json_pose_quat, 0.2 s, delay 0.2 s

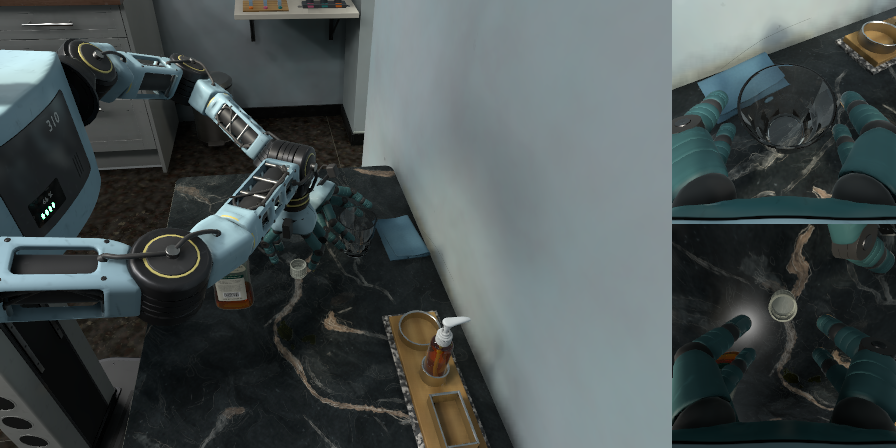R 454 112 74, 0 0 -100, 98 -18 0, 60, tips 19 -38 131, 19 38 131, -19 38 131, -19 -38 131. L 574 216 70, 79 -30 -53, -35 -94 0, 104, tips 19 61 131, 19 -60 131, -19 -60 131, -19 60 131. Base. Camera 520 -533 717, 1 76 -65, 100 1 3
{"right": {"position": [0.454, 0.112, 0.074], "rotation": [0.002, 0.770, 0.639, 0.001], "gripper": 0.060, "thumb": [0.019, -0.038, 0.131], "index": [0.019, 0.038, 0.131], "middle": [-0.019, 0.038, 0.131], "ring": [-0.019, -0.038, 0.131]}, "left": {"position": [0.574, 0.216, 0.070], "rotation": [0.086, 0.861, -0.158, 0.477], "gripper": 0.104, "thumb": [0.019, 0.061, 0.131], "index": [0.019, -0.060, 0.131], "middle": [-0.019, -0.060, 0.131], "ring": [-0.019, 0.060, 0.131]}, "base": [0.000, 0.000, 0.000]}

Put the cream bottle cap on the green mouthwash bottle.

{"right": {"position": [0.453, 0.112, 0.073], "rotation": [0.002, 0.769, 0.639, 0.002], "gripper": 0.049, "thumb": [0.019, -0.033, 0.131], "index": [0.019, 0.033, 0.131], "middle": [-0.019, 0.033, 0.131], "ring": [-0.019, -0.033, 0.131]}, "left": {"position": [0.576, 0.214, 0.071], "rotation": [0.114, 0.850, -0.207, 0.470], "gripper": 0.079, "thumb": [0.019, 0.048, 0.131], "index": [0.019, -0.048, 0.131], "middle": [-0.019, -0.049, 0.131], "ring": [-0.019, 0.048, 0.131]}}
